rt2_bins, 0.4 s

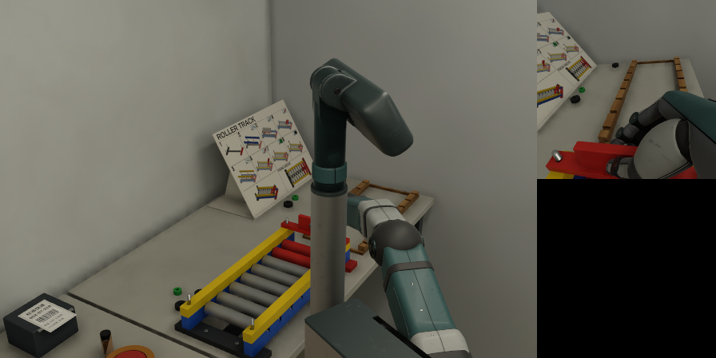R 357 790 113, -31 68 -67, 94 33 -10, 7, tips 16 34 125, 25 54 125, 6 58 125. Base. Camera -548 -484 955, 46 78 -41, 86 -52 -2

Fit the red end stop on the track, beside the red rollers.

0 128 129 128 128 128 128 232 125 113 132 130 139 132 128 134 130 128 128 128
